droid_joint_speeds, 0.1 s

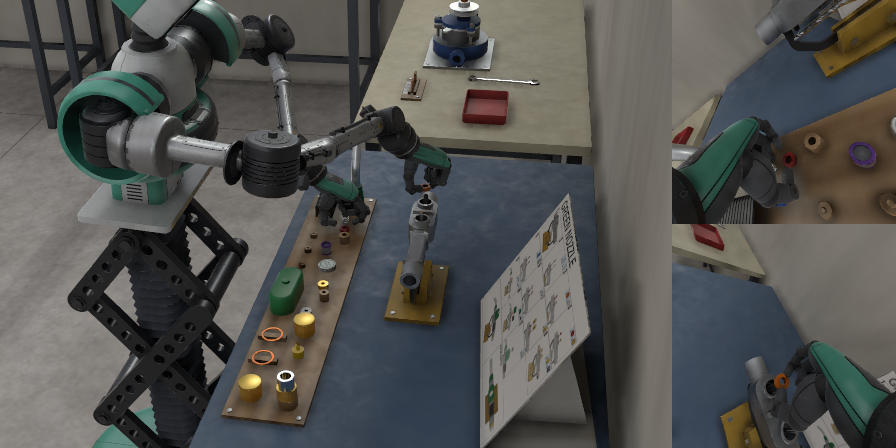R joints 90 11 -99 81 63 -49 43, 528 126 985, 2 2 -100, 78 63 3, 9, tips 18 30 107, 18 62 108, 7 45 64, -10 43 56, -22 42 51. L joints 42 71 -90 131 2 -70 101, 328 231 817, 2 1 -100, -97 -26 -2, 19, tips 17 -23 107, 17 -71 108, 6 -44 74, -10 -41 66, -22 -39 60. Torso joints 329. Base. Camera 731 -1568 1969, -19 83 -53, 98 21 -3

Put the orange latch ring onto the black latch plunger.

[-0.01, -0.03, -0.01, -0.02, -0.05, -0.01, 0.06, 1.00, -0.002, -0.015, 0.005, -0.005, 0.010, 0.005, 0.000, 0.000, 0.000, 0.000, 0.000, 0.000, 0.000, 0.000, 0.000, 0.00, 0.01, 0.00, 0.00, 0.00, 0.02, 0.00, 0.80, 0.000, 0.000, 0.000, 0.000, 0.000, 0.000, 0.000, 0.000, 0.000, 0.000, 0.000, 0.000, 0.000, 0.000, 0.000, 0.000, 0.000, 0.000, 0.00]
